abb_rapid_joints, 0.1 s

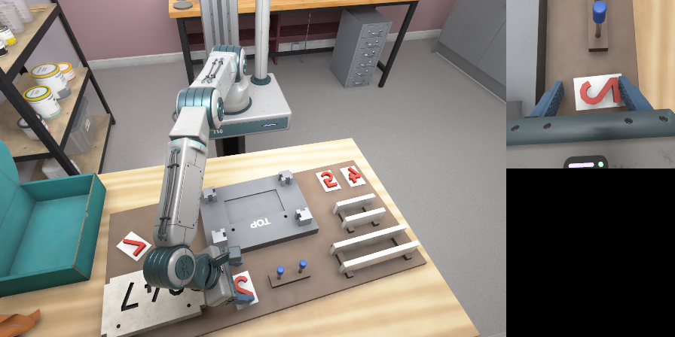R joints 18 72 5 38 28 85 60, 732 -72 44, -6 57 -82, 99 13 2, 78. Torso joints 528. Base. Camera 954 -95 702, -64 13 -76, 20 98 0
MoveAbsJ [17.7,72.0,4.8,38.0,27.8,84.9,60.4], vmax, fine, tool0;
g_MoveTo 78.3;
Set_torso [528.3];
Set_base [0.0,0.0,0.0];

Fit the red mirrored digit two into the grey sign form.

MoveAbsJ [18.2,69.9,4.4,42.0,29.0,81.8,64.2], vmax, fine, tool0;
g_MoveTo 78.5;
Set_base [0.1,0.0,0.1];
